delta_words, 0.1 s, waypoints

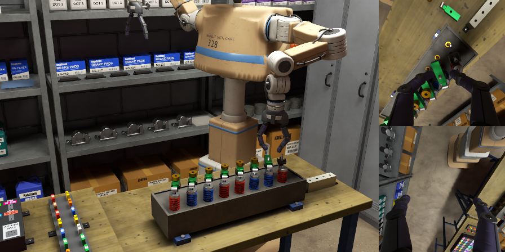R -247 248 1860, 0 100 0, 71 0 -71, 126, tips 0 -74 146, 0 74 147. L 298 568 1278, 0 100 -1, 92 0 -39, 32, tips 0 25 146, 0 -24 146. Base. Camera 1582, 0 35 93, 100 0 0

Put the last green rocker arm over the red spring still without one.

R near 1 tipaway 0 L right 32 up 1 away 42 tipaway 1 cw 37 open 1t500501500i500499500 B499500500
